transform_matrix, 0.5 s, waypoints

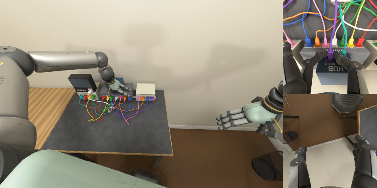R 424 -331 275, 0 0 -100, 0 100 0, 126, tips 0 -75 145, 23 74 147, 0 74 147, -23 74 147. L 596 333 124, 23 3 -97, -14 99 0, 8, tips 0 16 143, 23 -99 132, 0 -10 146, -23 -100 131. Base. Camera 130 19 701, 64 17 -75, 25 -97 0
right matrix: -1.000 0.001 -0.001 0.424 0.001 1.000 0.000 -0.331 0.001 0.000 -1.000 0.275; gripper: 0.126; thumb: 0.000 -0.075 0.145; index: 0.023 0.074 0.147; middle: 0.000 0.074 0.147; ring: -0.023 0.074 0.147
left matrix: -0.964 -0.138 0.227 0.596 -0.135 0.990 0.027 0.333 -0.229 -0.005 -0.973 0.124; gripper: 0.008; thumb: 0.000 0.016 0.143; index: 0.023 -0.099 0.132; middle: 0.000 -0.010 0.146; ring: -0.023 -0.100 0.131
base: 0.000 0.000 0.000

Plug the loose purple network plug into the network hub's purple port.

right matrix: -1.000 0.001 -0.001 0.424 0.001 1.000 -0.001 -0.330 0.001 -0.001 -1.000 0.275
left matrix: -0.963 -0.139 0.229 0.612 -0.137 0.990 0.026 0.338 -0.231 -0.006 -0.973 0.124; gripper: 0.000; thumb: 0.000 -0.013 0.127; index: 0.023 -0.089 0.140; middle: 0.000 0.033 0.111; ring: -0.023 -0.088 0.141
